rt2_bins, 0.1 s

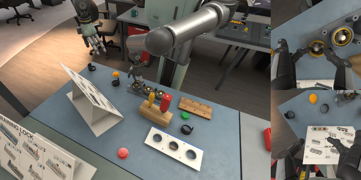R 442 -278 316, 0 0 -100, 0 100 0, 65, tips 0 -42 145, 23 102 129, 0 40 147, -23 102 129. L 270 -55 75, -11 1 -99, 20 98 -1, 37, tips 0 30 144, 23 -86 142, 0 -25 145, -23 -77 145. Base. Camera 812 427 759, -50 -46 -73, -69 72 2

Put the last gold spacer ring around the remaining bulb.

0 128 128 128 128 128 128 124 128 128 128 128 128 128 128 128 128 128 128 128 130 127 125 128 128 128 210 128 128 128 128 128 128 128 128 128 128 128 128 128 128 128
